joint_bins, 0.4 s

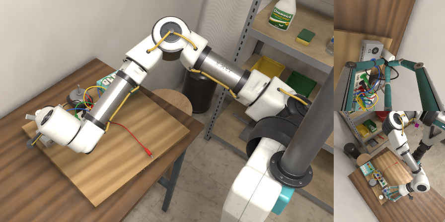R joints 109 -3 -120 94 62 -84 127, 699 90 956, 67 -29 -68, 63 -28 73, 11, tips 0 -22 200, 7 -1 196, -7 -2 196. Torso joints 318. Camera 64 488 1807, 30 -60 -74, -81 -57 13

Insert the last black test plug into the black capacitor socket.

125 126 126 125 126 129 128 25 128 128 128 128 128 128 128 128 128 128
